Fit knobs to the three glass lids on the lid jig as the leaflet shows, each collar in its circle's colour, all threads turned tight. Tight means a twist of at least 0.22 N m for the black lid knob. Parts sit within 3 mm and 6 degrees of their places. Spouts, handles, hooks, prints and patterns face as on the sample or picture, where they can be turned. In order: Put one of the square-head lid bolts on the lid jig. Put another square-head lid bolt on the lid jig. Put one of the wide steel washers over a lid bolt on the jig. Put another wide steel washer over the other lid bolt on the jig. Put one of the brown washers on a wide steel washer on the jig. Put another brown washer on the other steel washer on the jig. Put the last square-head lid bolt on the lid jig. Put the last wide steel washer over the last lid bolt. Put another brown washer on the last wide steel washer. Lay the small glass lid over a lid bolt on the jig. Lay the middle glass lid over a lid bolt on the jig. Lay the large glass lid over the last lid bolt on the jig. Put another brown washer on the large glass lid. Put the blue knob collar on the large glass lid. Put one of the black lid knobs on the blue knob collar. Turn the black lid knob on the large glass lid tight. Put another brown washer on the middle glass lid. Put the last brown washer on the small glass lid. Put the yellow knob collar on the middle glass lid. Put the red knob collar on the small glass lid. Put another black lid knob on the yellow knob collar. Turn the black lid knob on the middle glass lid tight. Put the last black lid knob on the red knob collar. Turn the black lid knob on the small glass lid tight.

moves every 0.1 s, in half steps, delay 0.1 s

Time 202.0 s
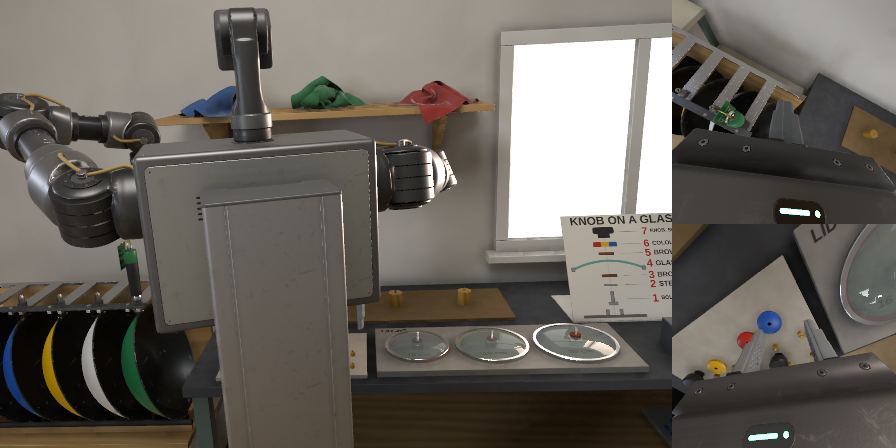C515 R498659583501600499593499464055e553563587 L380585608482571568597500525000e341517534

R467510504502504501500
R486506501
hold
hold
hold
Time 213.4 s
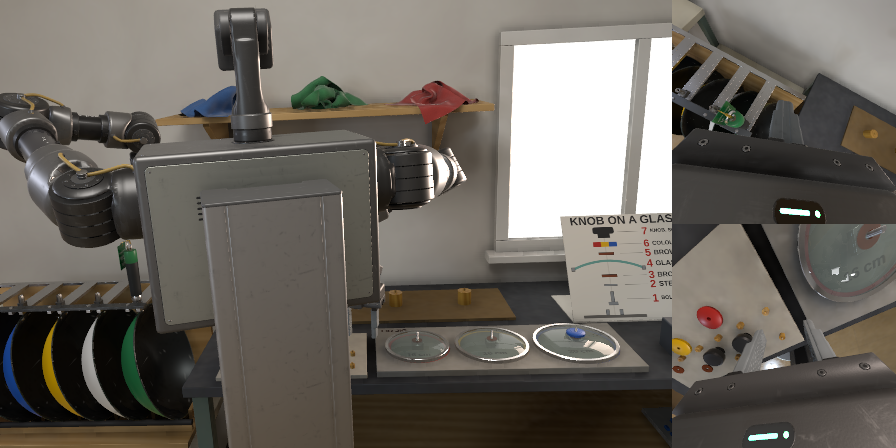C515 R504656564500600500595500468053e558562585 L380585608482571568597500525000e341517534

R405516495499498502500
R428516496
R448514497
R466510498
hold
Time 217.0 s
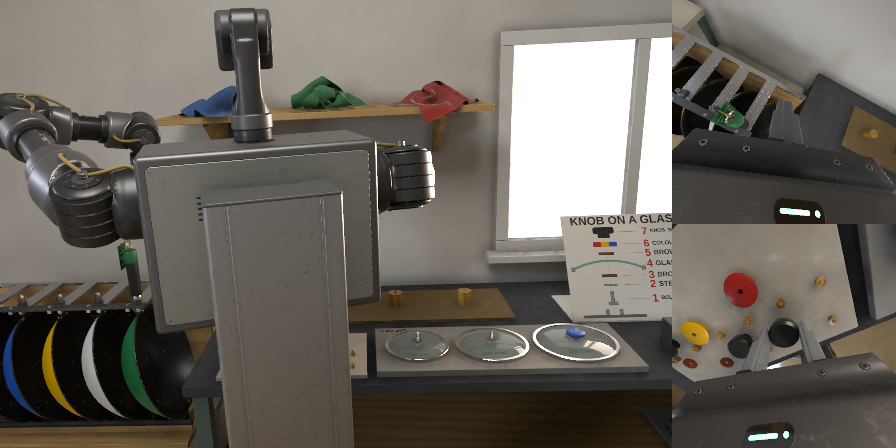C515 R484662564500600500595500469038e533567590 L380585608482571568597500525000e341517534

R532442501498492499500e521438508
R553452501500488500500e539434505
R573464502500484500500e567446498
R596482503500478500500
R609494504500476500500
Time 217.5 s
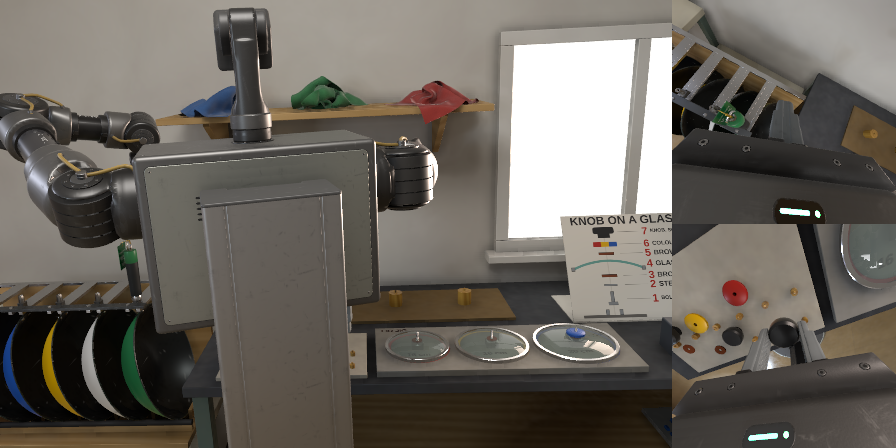C515 R495651564500600500598500479038e541556591 L380585608483571568597500525000e341517534

R621500504500474500500
R622500505500474500500
R623500504498472499500
R621500504500472500500
R621500504500472500500
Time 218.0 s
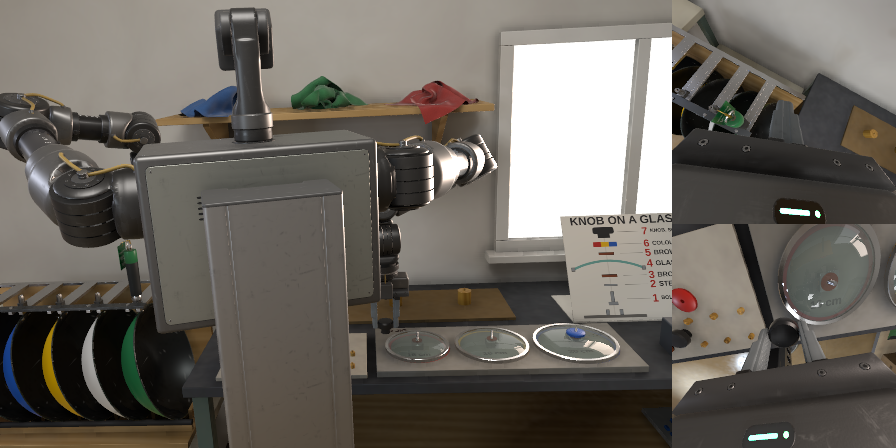C515 R525651565500600499600500501038e574554579 L380585608483571568597500524000e341517534

R619500503501472498500
R621498504501472498500
R621498504500472500500
R622500505500472500500
R621500504500472500500
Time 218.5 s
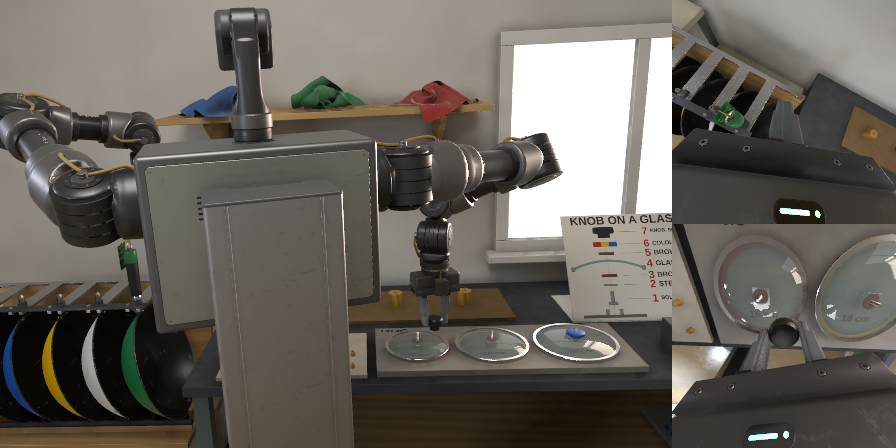C515 R555651566499600499597501525038e603552552 L380585608483571568597500524000e341517534

R618500505501472498500
R620500506501472498500
R621500504501472498500
R622500503500472500500
R619500503500472500500
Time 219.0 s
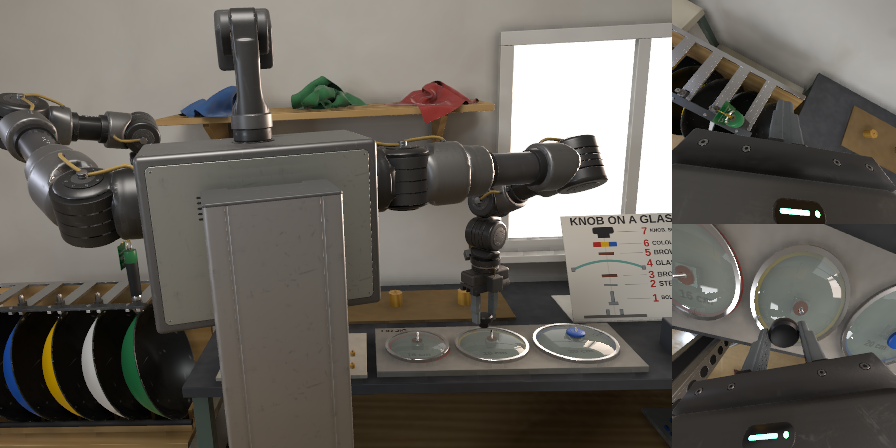C515 R585651567500600499589500546038e616551528 L380585608483571568597500524000e341517534

R620500506500472500500
R621500507501472498500e505504464
R620502506501472498500
R618506505501472498500
R617508502501472498500
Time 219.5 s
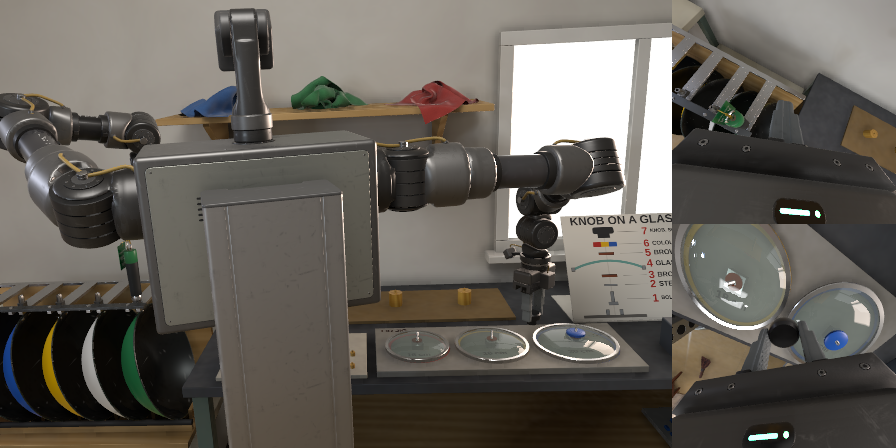C515 R615652569499600500575501566038e619551517 L380585608482571568597500524000e341517534

R605510504501476498500
R586510505500480500500
R564510506500484500500
R545508503501488498500
R525504501
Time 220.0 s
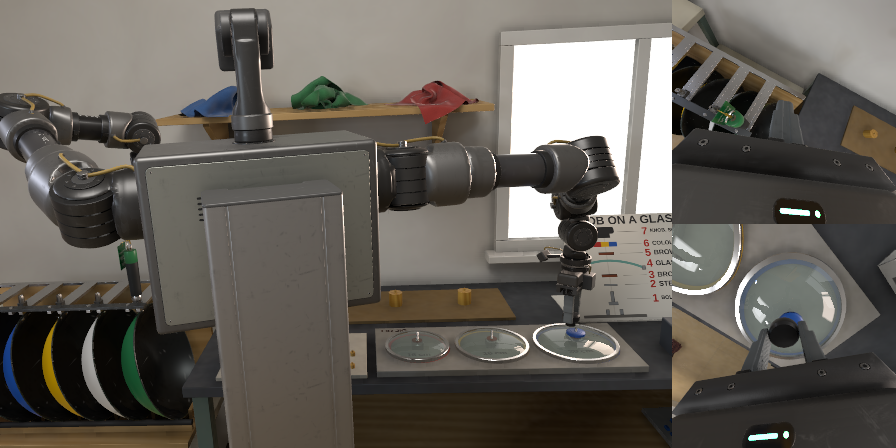C515 R637654569499600500562501578038e618551521 L380585608482571568597500524000e341517534

hold
hold
hold
hold
R500502500
R501506498
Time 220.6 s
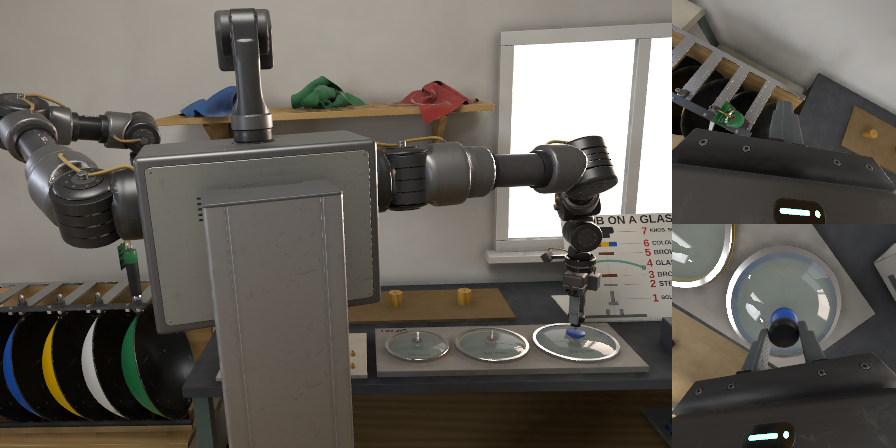C515 R639654569500600500561500579038e618551522 L380585608482571568597500525000e341517534

R501510498
R501510498
R500510500
R500510500
R500508500
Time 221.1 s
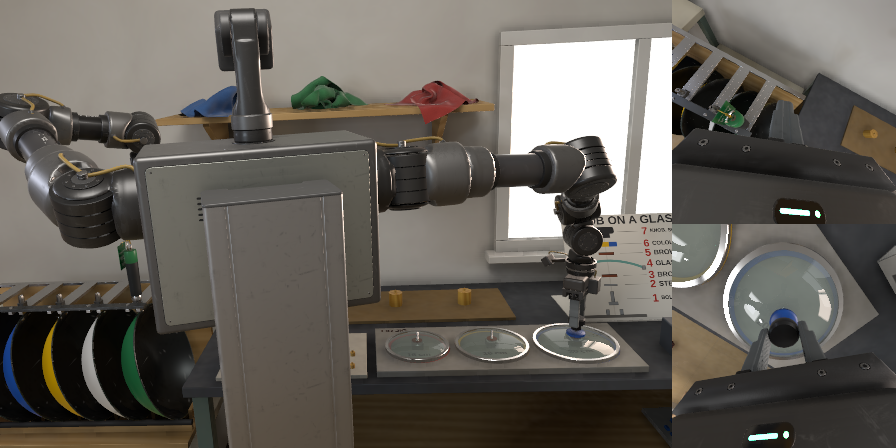C515 R639657569500600500561500579038e617552523 L380585608482571568597500525000e341517534

R500504500
R500500500
hold
hold
hold
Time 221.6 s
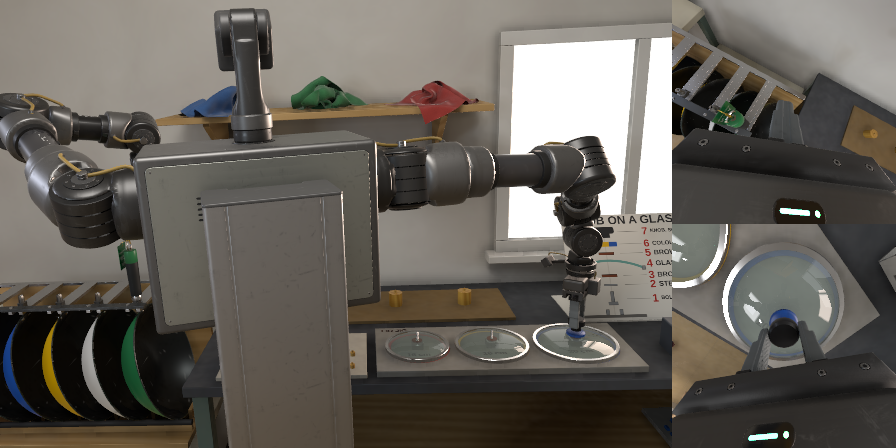C515 R639657569500600500561500579038e617552524 L380585608482571568597500525000e341517534

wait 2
R500500500500524500500
R500502500500550500500
R500502500500582500500
R498502499500600500500
R498502499500614500500
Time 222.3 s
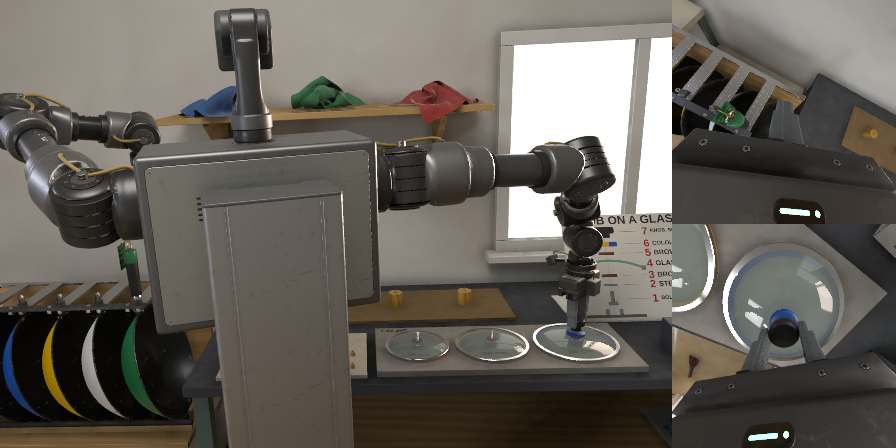C515 R639657569500600500582500558038e617552524 L380585608482571568597500525000e341517534

R500502500500616500500
R500502500500618500500
R500502500500616500500
R500502500500618500500
R500502500500616500500
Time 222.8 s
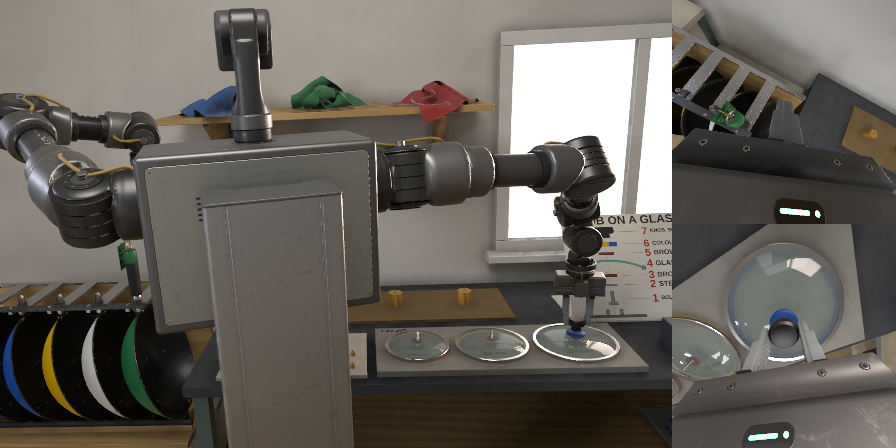C515 R639657569500600500593500464038e617552524 L380585608482571568597500525000e341517534

R498502499500616500500
R498502499500618500500
R498502499500618500500
R498502499499618502500
R498502499499616502500
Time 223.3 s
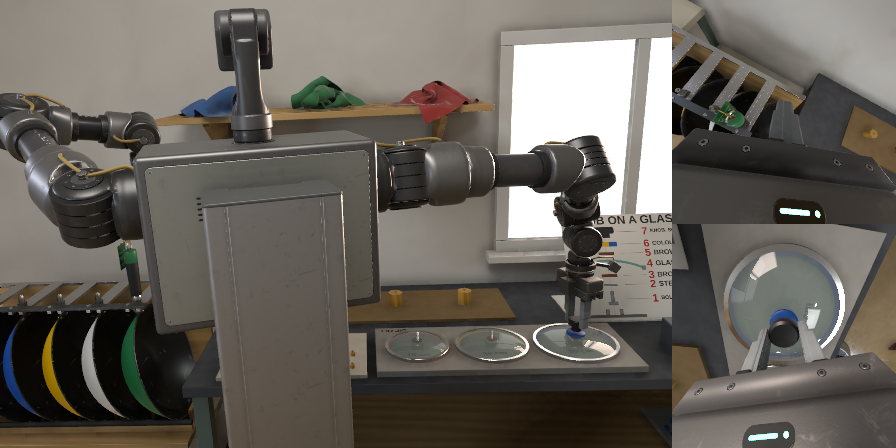C515 R639657569500600500520500402038e617551523 L380585608482571568597500525000e341517534

R498502499499618502500
R498502499498616499500
R498502499498616499500
R498502499500616500500
R498502499499618502500
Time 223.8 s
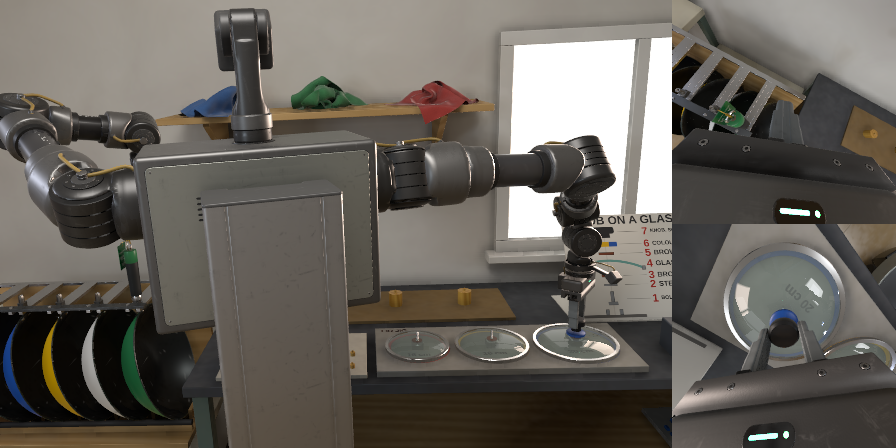C515 R639657569501600500429500429038e617551524 L380585608482571568597500525000e341517534

R498502499499618502500
R498502499499618502500
R498502499500618500500
R498502499500616500500
R498502499500616500500
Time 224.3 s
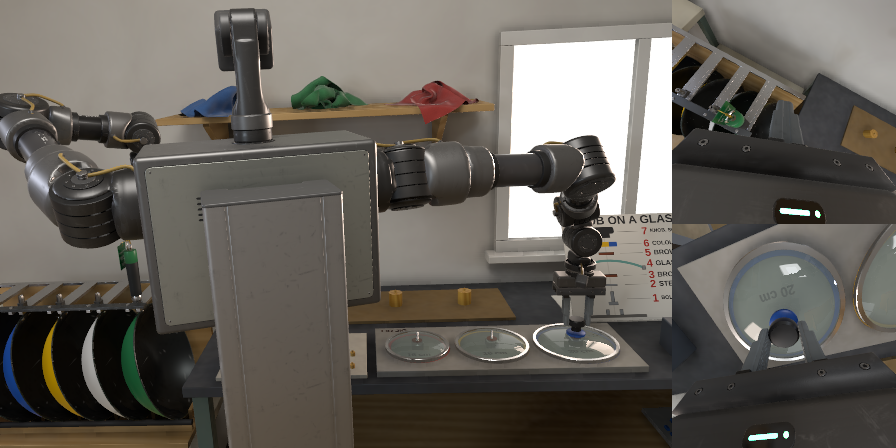C515 R639658569500600500403500522038e617551524 L380585608482571568597500525000e341517534

R498502499499616502500
R498502499499616502500
R498502499500608500500
R498502499500572500500
R498502499502532501500
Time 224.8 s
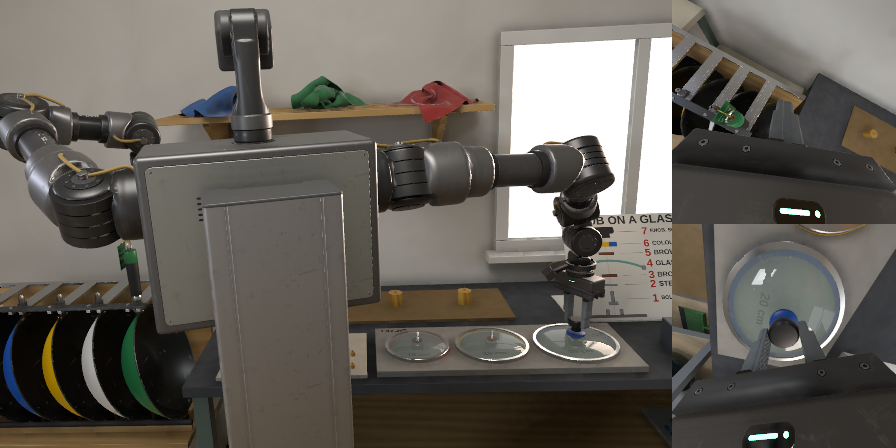C515 R639658569500600499463501593038e617552524 L380585608482571568597500525000e341517534

hold
hold
R498502499499500502500
hold
hold
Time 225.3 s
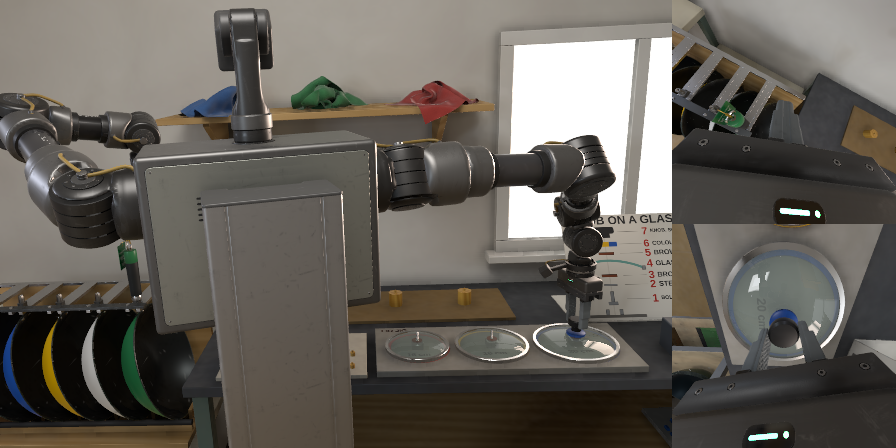C515 R639658569500600500478500597038e617551524 L380585608482571568597500525000e341517534

R500500500500500500500
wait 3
R498502499500492500510
R498502499500480500500
R498502499500446500500
R499500502500410500500
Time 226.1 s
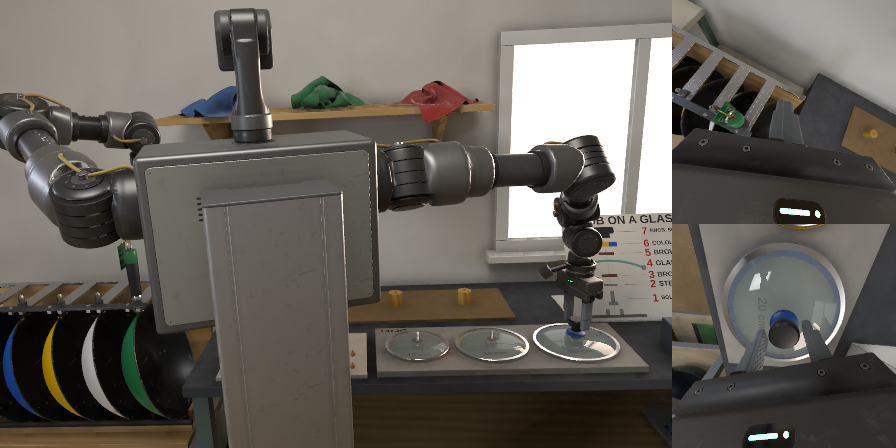C515 R639658569500600500469500595048e617551524 L380585608482571568597500525000e341517534

R500500500500388500500
R500500500499384502500
R498500499500382500500
R500500500500382500500
R501498498500382500500
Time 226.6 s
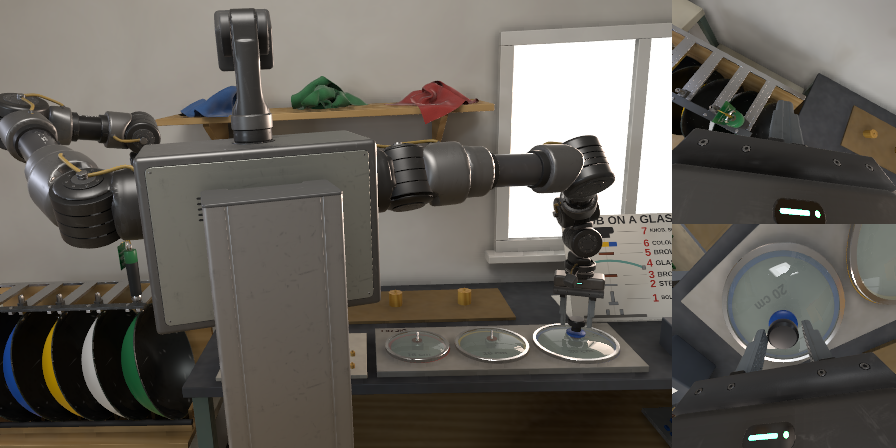C515 R639658569500600500405500530048e617552524 L380585608482571568597500525000e341517534

R500498500500382500500
R500498500500382500500
R500500500500382500500
R500500500500382500500
R500500500500384500500
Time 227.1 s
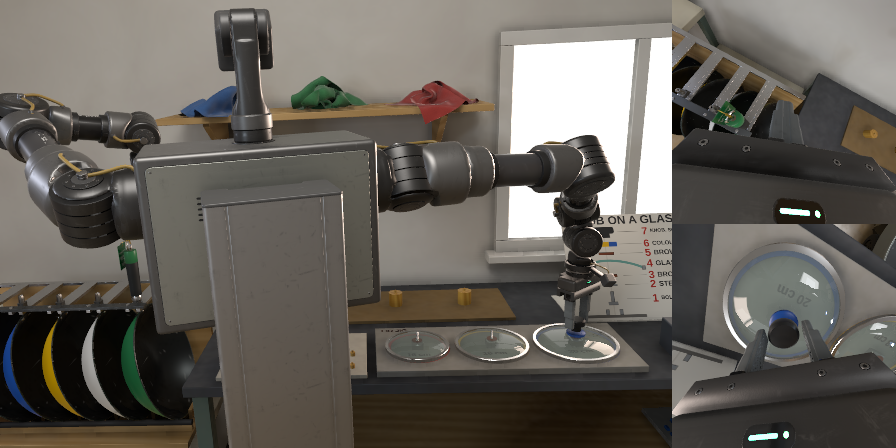C515 R639658569500600500424500435048e617551524 L380585608482571568597500525000e341517534

R499500497500382500500
R500500500500382500500
R500498500500380500500
R500498500500380500500
R500498500500382500500
